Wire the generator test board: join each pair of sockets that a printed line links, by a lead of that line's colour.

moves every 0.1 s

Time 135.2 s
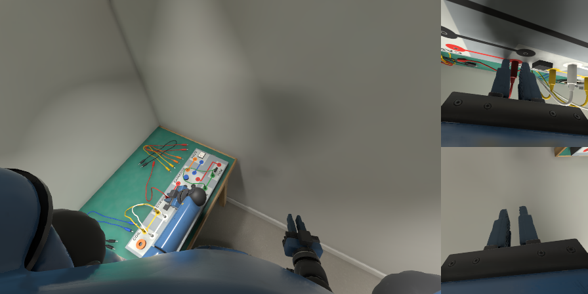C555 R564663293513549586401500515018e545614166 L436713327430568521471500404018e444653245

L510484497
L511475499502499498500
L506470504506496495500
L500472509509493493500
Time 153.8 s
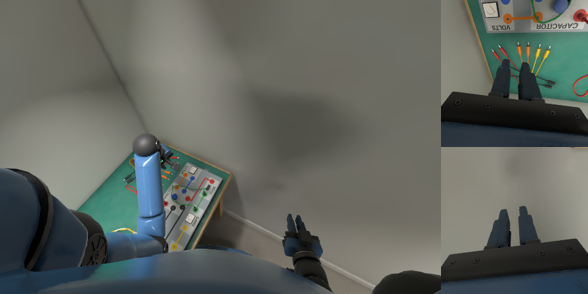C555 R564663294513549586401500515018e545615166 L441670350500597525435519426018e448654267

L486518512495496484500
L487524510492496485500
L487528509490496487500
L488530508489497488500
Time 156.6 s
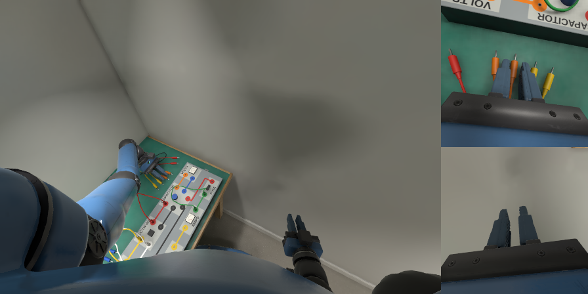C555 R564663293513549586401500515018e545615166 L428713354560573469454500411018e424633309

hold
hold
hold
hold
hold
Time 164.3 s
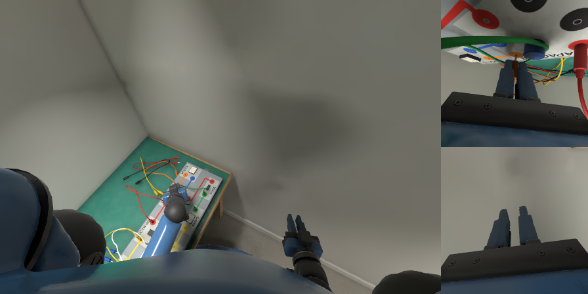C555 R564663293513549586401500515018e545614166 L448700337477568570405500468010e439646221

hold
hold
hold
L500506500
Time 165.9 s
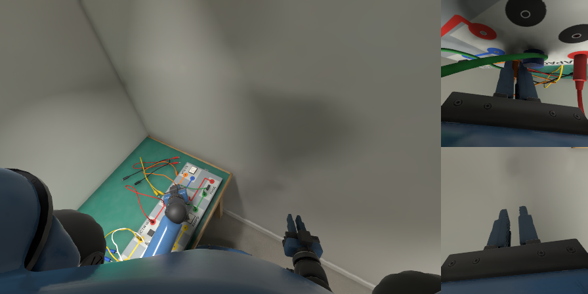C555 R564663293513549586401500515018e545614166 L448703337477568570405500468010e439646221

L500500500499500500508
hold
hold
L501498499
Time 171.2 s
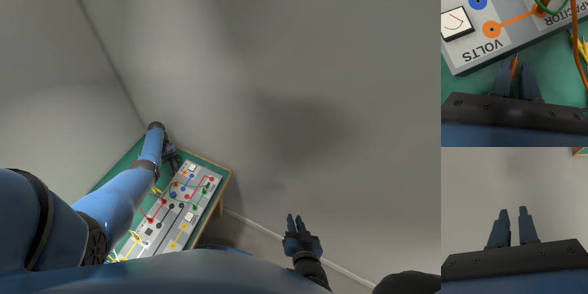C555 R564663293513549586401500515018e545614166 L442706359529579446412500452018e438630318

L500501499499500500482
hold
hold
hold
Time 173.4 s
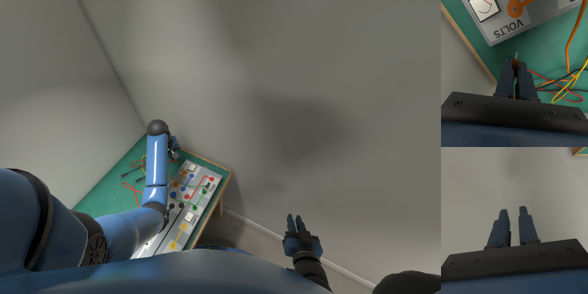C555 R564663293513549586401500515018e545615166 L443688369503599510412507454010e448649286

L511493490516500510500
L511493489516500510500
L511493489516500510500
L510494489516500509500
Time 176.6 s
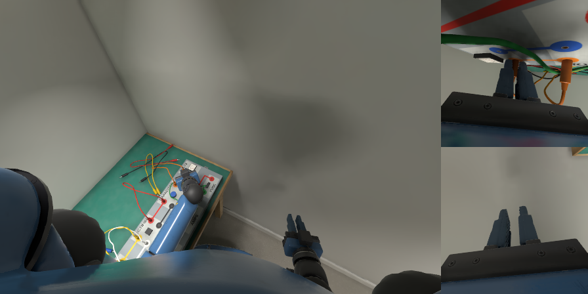C555 R564663294513549586401500515018e544615167 L456696355467562571410501457010e442652241

L500507500500500501500
L500503500
L500500499
L500499499
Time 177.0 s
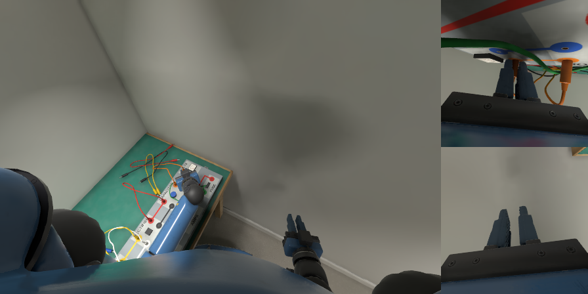C555 R564663293513549586401500515018e545615166 L456696354466561572410500457010e442652240

hold
hold
L500499499500500500510
L500499499500500500508
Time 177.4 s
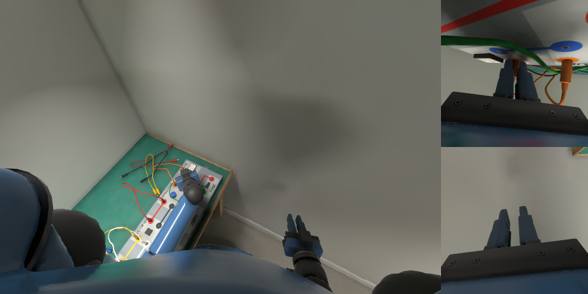C555 R564663293513549586401500515018e545614166 L456696354466561572410500457010e442652240

hold
hold
hold
L502492496
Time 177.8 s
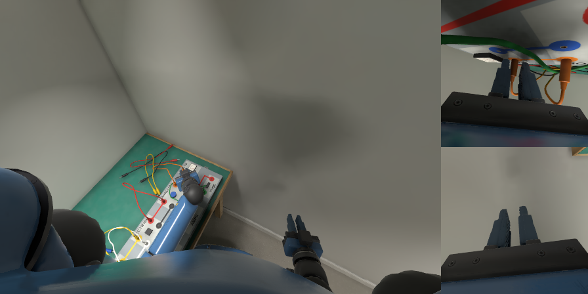C555 R564663293513549586401500515018e545614166 L456695354466561572410500457018e442652240

L505482491
L503470493499502500500
L498460500497505501500
L490460509496508501500
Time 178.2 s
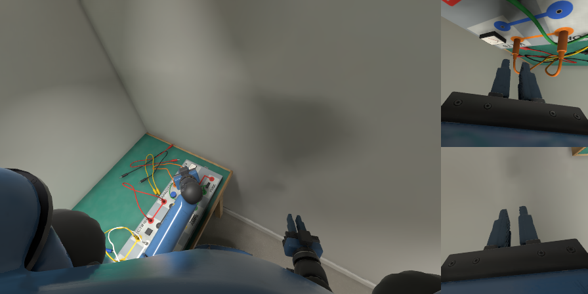C555 R564663293513549586401500515018e545614166 L457685352468562572409499460018e440652238

L483464517495510502500
L477469521495512502500
L475474523495513501500
L471478524495514501500
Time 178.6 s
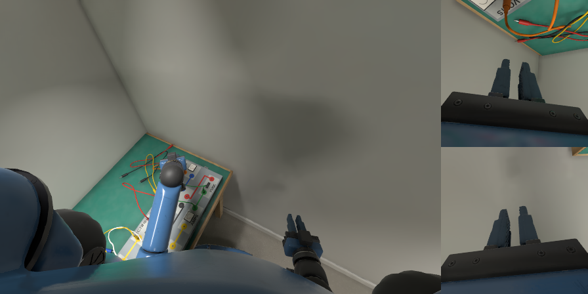C555 R564663293513549586401500515018e545614166 L447669360480568571403495478018e447653243

L467481525495515501500
L465485525495516500500
L464489524495517500497
L463494523496517500500
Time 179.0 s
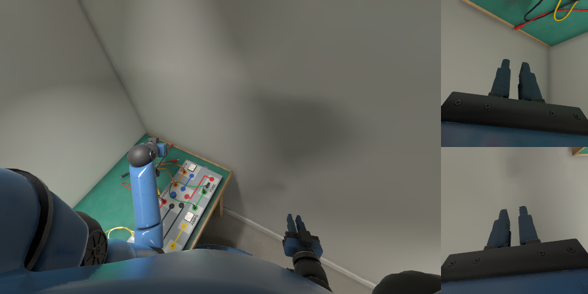C555 R564663293513549586401500515018e545614166 L432662371497573568400494502018e449654260

L463499522496517499500
L464506520496518498500
L464513518496518498500
L466523513497516499500
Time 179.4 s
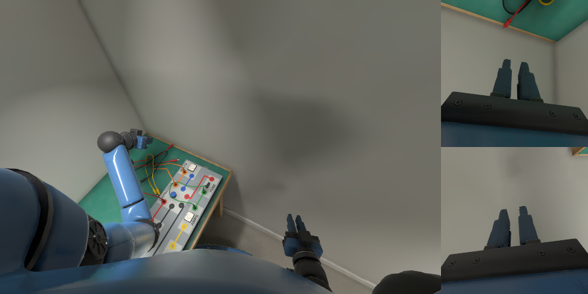C555 R564663293513549586401500515018e545614166 L416665380517577562404497529015e439651278

L470532509497515499500
L475540505498514499500
L479543503498513500500
L485542500499511501500
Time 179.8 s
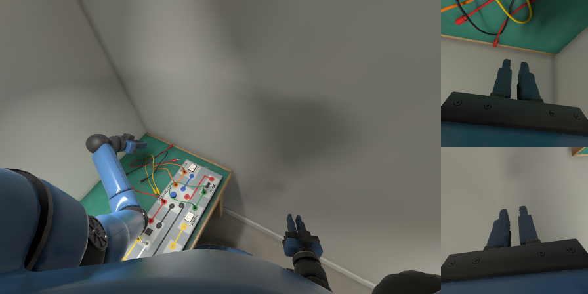C555 R564663293513549586401500515018e545614166 L404682383531578554413500550015e430647286

L489538498500509501500
L493532497500507501500
L495524497499504501500
L498514498499502501500
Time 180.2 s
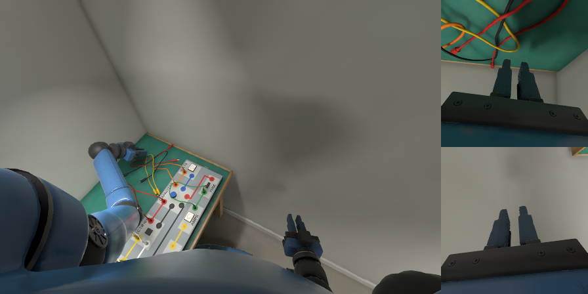C555 R564663293513549586401500515018e545614166 L400696382536579550419500559015e426645288

L500505500500501500500
hold
hold
L503508503
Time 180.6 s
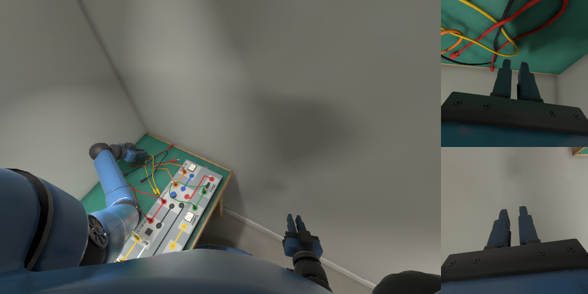C555 R564663293513549586401500515018e545614166 L400697382537579549420500560015e426645289

L505516507
L505517508
L503515507500499501500
L502511504
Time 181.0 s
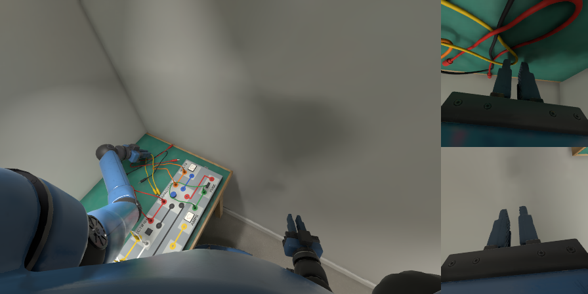C555 R564663293513549586401500515018e545614166 L402704385536579550420500560015e426644291

L502506501
L501502500
hold
hold
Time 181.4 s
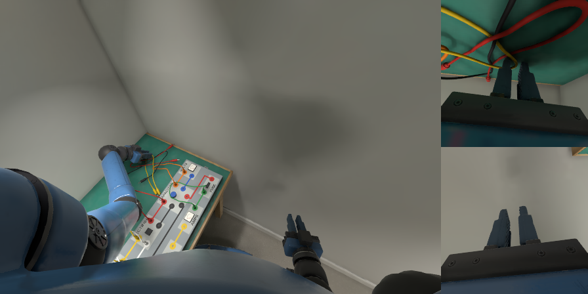C555 R564663293513549586401500515018e545615166 L402706385536579550420499559015e426644292

L500500500500500500485
hold
hold
hold
hold
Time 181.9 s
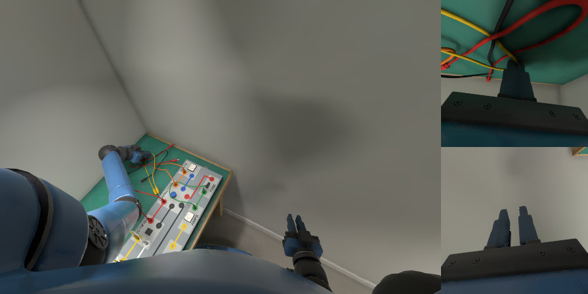C555 R564663293513549586401500515018e545614166 L402706385536579550420499559003e426644292

hold
hold
hold
L498489505500496500500
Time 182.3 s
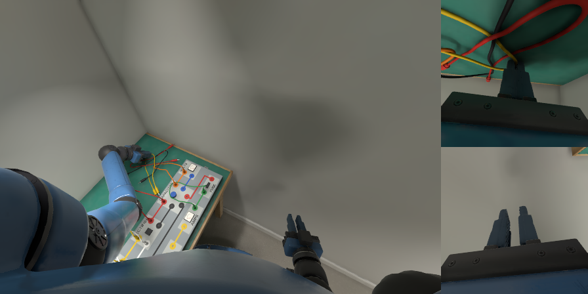C555 R564663293513549586401500515018e545614166 L402705386536579550419500559003e426644292

L496477511501491499500
L495470516502487499500
L494467519502484499500
L492466520503482499500
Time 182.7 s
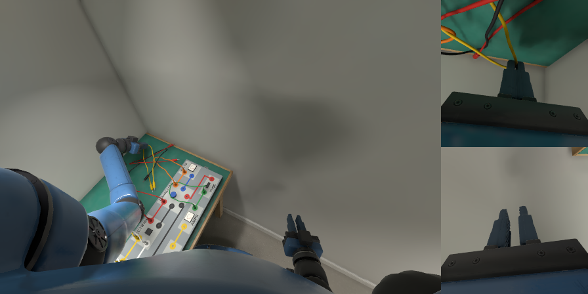C555 R564663293513549586401500515018e545614166 L400692393525577558408500540003e428645291

L491466519504482499500
L489463513504482499500
L488459507504482499500
L486455499504482499500
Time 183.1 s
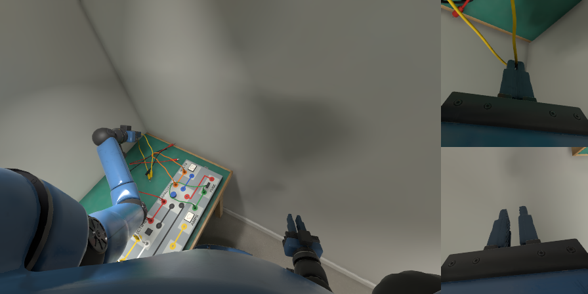C555 R564663293513549586401500515018e545614166 L395675397509573568401499513003e430645290

L484451492504483499500
L483449488504484500500
L483450487504484500500
L484451486504484500500
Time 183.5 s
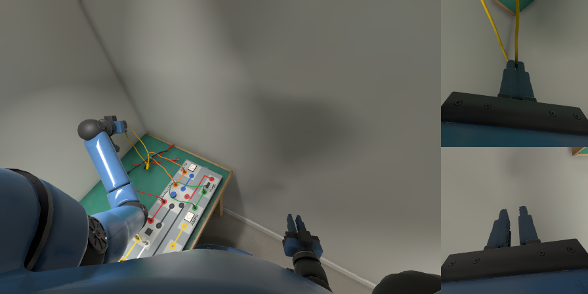C555 R564663293513549586401500515018e545614166 L387653392491569572401500488003e430646288

L484451484505485501500
L483452479506486502500
L483454475506487502500
L484456473506488502500
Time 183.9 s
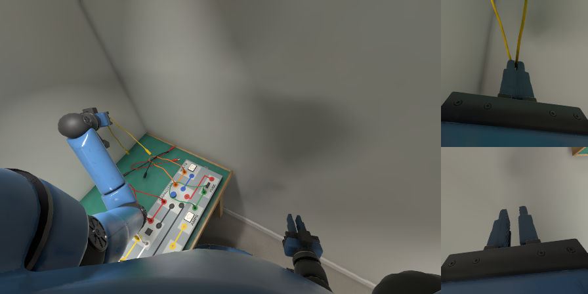C555 R564663293513549586401500515018e545615166 L380632382474562574405500468003e430647287

L485458473506490502500
L487463475506491502500
L489468479505492502500
L491475484503494502500
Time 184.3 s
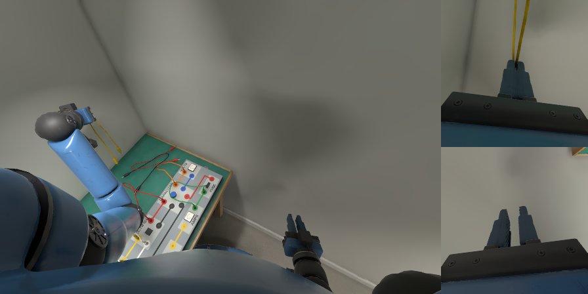C555 R564663293513549586401500515018e545614166 L375616372463555575411500455003e427646287

L494482488502495502500
L497490494
hold
hold
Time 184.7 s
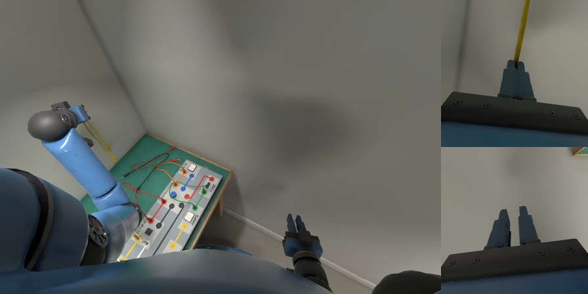C555 R564663293513549586401500515018e545614166 L374612369459553574412499452003e426645288

hold
L500500500
hold
hold
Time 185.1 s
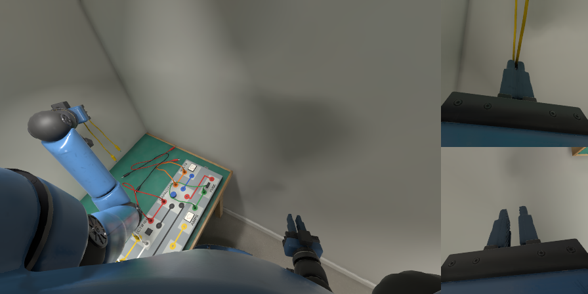C555 R564663293513549586401500515018e545614166 L374612369459553574412499452003e426645288

L501505489499499499500
L502512477498499499500
L502518467497498498500
L503522460496498498500
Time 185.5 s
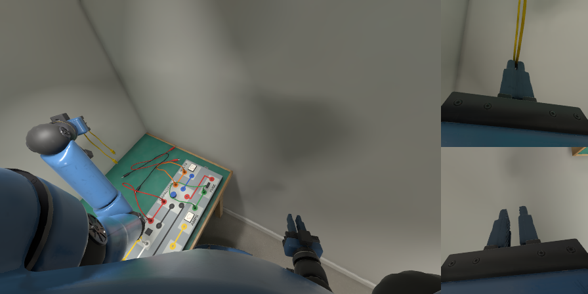C555 R564663293513549586401500515018e545614166 L375619358459557571413500450003e429648281

L504526457495497497500
L505530458494497496500
L504535463493497496500
L502540466492497495500
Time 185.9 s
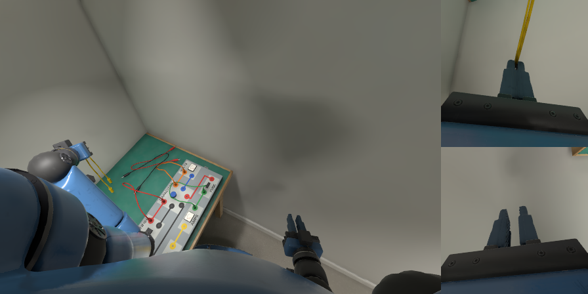C555 R564663293513549586401500515018e545614166 L376633341460565564415500447003e439653267

L493539468492497495500
L483535468492497495500
L474529467494497496500
L469526467495497497500
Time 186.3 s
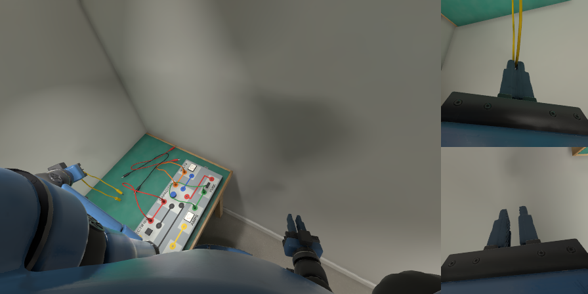C555 R564663293513549586401500515018e545614166 L368648326462574556418500443003e444654261

L468526469496497498500
L469528471497497499500
L471532472497497499500
L474535474498497499500
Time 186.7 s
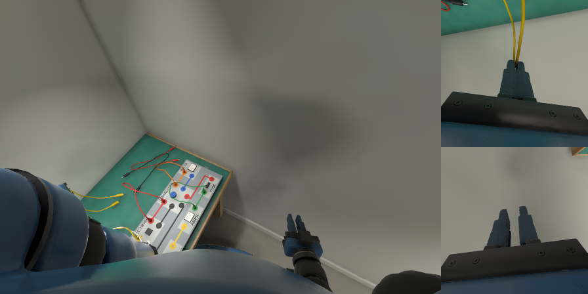C555 R564663293513549586401500515018e545614166 L355661313462577551420500440003e443654259

L475537476498497499500
L476539477498496499500
L478541479498496499500
L481543482498497499500
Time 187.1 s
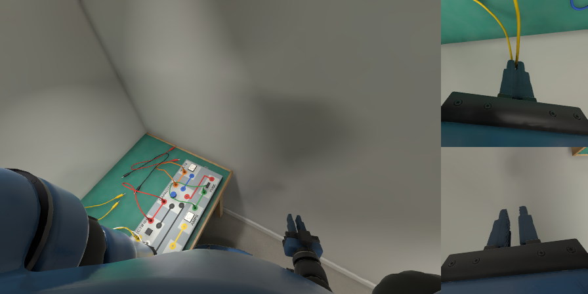C555 R564663293513549586401500515018e545614166 L345679303461579547423500436003e443654259

L484544485498498499500
L487544488499498499500
L491540492499498500500
L495534495
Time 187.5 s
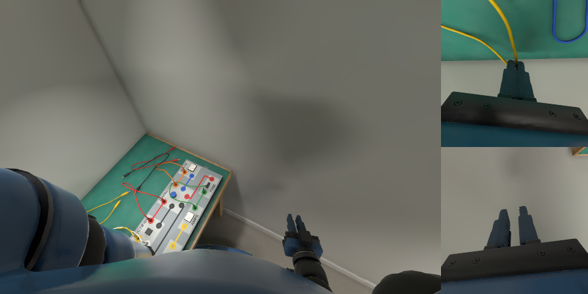C555 R564663293513549586401500515018e545614166 L340698299461580545425500434003e441654258

L498527498499499500500
L499520499499499500516
L500511500500500500500
L500503500
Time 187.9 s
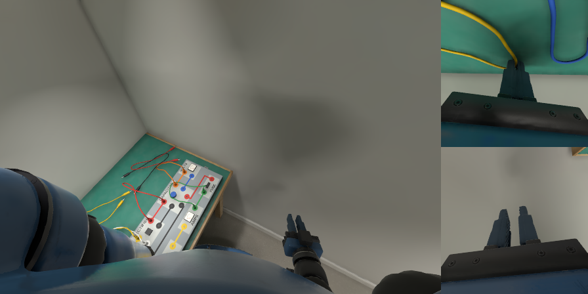C555 R564663293513549586401500515018e545614166 L339705298461581544425499434003e441654258

hold
hold
hold
L500498500
